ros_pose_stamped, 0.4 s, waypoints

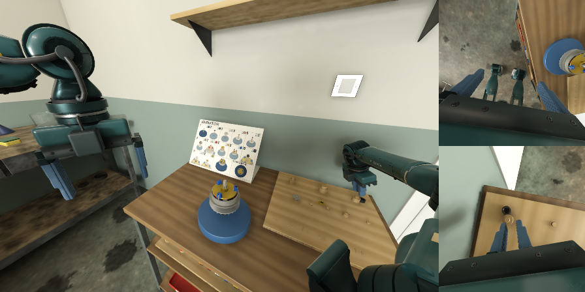R 230 -801 80, -22 -33 -92, -83 56 0, 19. L 416 24 332, 0 0 -100, 0 -100 0, 110. Base. Head -30 25. Camera 109 -46 513, 79 -45 -42, -50 -87 0
right_pose: {position: {x: 0.2299, y: -0.8009, z: 0.0795}, orientation: {x: 0.459, y: -0.865, z: 0.097, w: 0.179}}
right_gripper: {position: 0.0192}
left_pose: {position: {x: 0.4157, y: 0.0235, z: 0.3319}, orientation: {x: 1.000, y: 0.000, z: 0.000, w: 0.000}}
left_gripper: {position: 0.1100}
base: {forward: 0.0000, left: 0.0000, turn_left: 0.000}
head: {pan: -0.524, tilt: 0.435}

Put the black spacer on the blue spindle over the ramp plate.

right_pose: {position: {x: 0.2148, y: -0.8430, z: 0.0555}, orientation: {x: 0.453, y: -0.867, z: 0.103, w: 0.182}}
left_pose: {position: {x: 0.4160, y: 0.0234, z: 0.3317}, orientation: {x: 1.000, y: 0.000, z: 0.000, w: 0.000}}
base: {forward: 0.0000, left: -0.0002, turn_left: 0.000}
head: {pan: -0.523, tilt: 0.435}
